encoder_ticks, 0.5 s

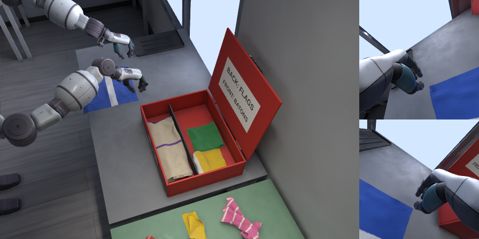R joints 96 25 -63 68 37 -61 41, 1009 -133 79, 10 0 -99, 99 1 10, 16, tips 21 40 153, 30 76 155, 6 77 154. L joints 122 25 -114 66 61 -44 66, 1016 147 78, 10 2 -99, -99 -7 -10, 16, tips 21 -40 153, 30 -76 154, 6 -76 155. Torso joints 406. Base. Camera 854 -1294 1254, 20 59 -78, 95 -32 0
3137,2337,1331,2818,2473,1352,2514,16,21,40,153,30,76,155,6,77,154,3441,2335,746,2799,2738,1549,2797,16,21,-40,153,30,-76,154,6,-76,155,406,0,0,2048

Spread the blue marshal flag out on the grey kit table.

3062,2454,1325,3092,2297,1339,2693,38,21,29,153,30,87,155,6,88,154,3460,2450,740,3078,2410,1473,3084,37,22,-29,153,30,-87,154,6,-88,154,406,0,0,2048
